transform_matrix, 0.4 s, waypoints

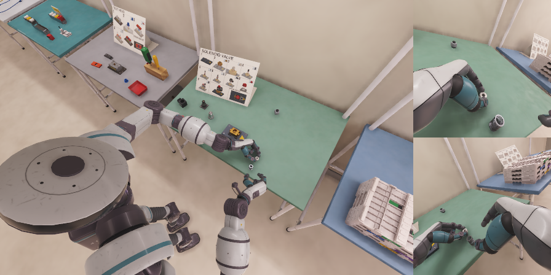R 601 -82 933, 37 67 -64, 87 -48 0, 25, tips 21 27 153, 22 89 154, 9 54 93. L 701 20 870, 23 -72 -66, -95 -30 0, 6, tips 21 -39 153, 24 -77 155, 9 -54 84. Base. Camera 298 -295 1996, 17 46 -87, 87 -49 -9
right matrix: 0.308 0.875 0.374 0.601 0.558 -0.484 0.674 -0.082 0.771 0.001 -0.637 0.933; gripper: 0.025; thumb: 0.021 0.027 0.153; index: 0.022 0.089 0.154; middle: 0.009 0.054 0.093
left matrix: 0.198 -0.953 0.230 0.701 -0.627 -0.304 -0.717 0.020 0.753 -0.002 -0.658 0.870; gripper: 0.006; thumb: 0.021 -0.039 0.153; index: 0.024 -0.077 0.155; middle: 0.009 -0.054 0.084
base: 0.000 0.000 0.000

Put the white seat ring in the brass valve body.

right matrix: 0.308 0.875 0.374 0.601 0.558 -0.484 0.674 -0.082 0.771 0.001 -0.637 0.934; gripper: 0.024; thumb: 0.022 0.026 0.153; middle: 0.008 0.055 0.093
left matrix: 0.287 -0.898 0.333 0.697 -0.591 -0.440 -0.676 0.059 0.754 -0.003 -0.657 0.917; gripper: 0.000; thumb: 0.022 -0.045 0.152; index: 0.024 -0.072 0.153; middle: 0.009 -0.054 0.082
base: -0.001 0.000 0.000
